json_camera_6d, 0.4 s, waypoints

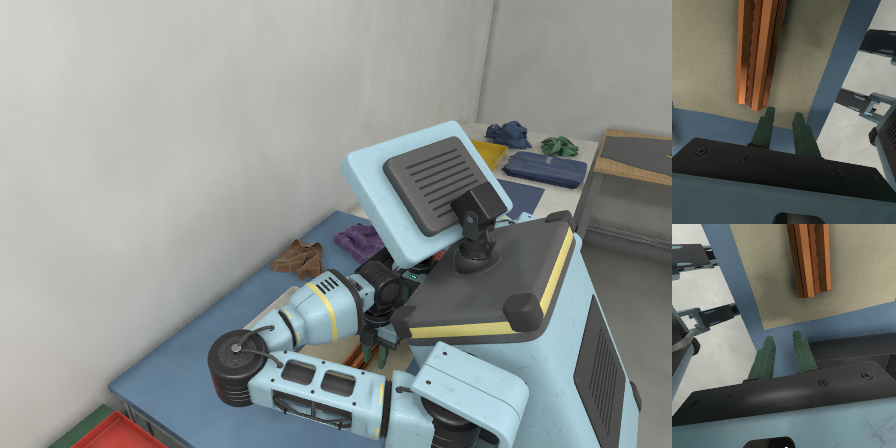R 192 204 1106, 0 87 49, -84 -27 48, 26. L 86 299 989, 0 87 50, 84 27 -48, 26. Base. Camera 821, -1 -86 -50
{"right": {"position": [0.192, 0.204, 1.106], "rotation": [-0.548, 0.413, -0.727, -0.836, -0.268, 0.478], "gripper": 0.026}, "left": {"position": [0.086, 0.299, 0.989], "rotation": [0.547, -0.415, 0.727, 0.837, 0.270, -0.476], "gripper": 0.026}, "base": [0.000, 0.000, 0.000]}

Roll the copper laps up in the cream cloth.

{"right": {"position": [0.188, 0.255, 1.078], "rotation": [-0.546, 0.414, -0.729, -0.838, -0.273, 0.472], "gripper": 0.026}, "left": {"position": [0.104, 0.322, 0.984], "rotation": [0.540, -0.422, 0.728, 0.842, 0.264, -0.471], "gripper": 0.026}, "base": [0.000, 0.000, 0.000]}
